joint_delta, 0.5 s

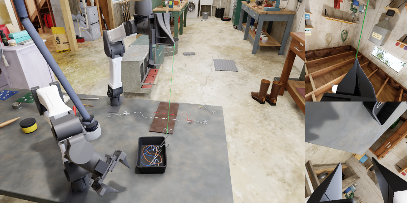R joints -51 -51 146 47 55 5, 240 -359 917, 76 -2 -65, 45 74 51, 75. L joints 49 12 59 14 84 5, 395 -115 1279, 58 -81 9, 82 57 -8, 0. Camera 381 -802 1459, -7 86 -50, 100 6 -3

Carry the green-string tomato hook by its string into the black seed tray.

L603443547466554476500
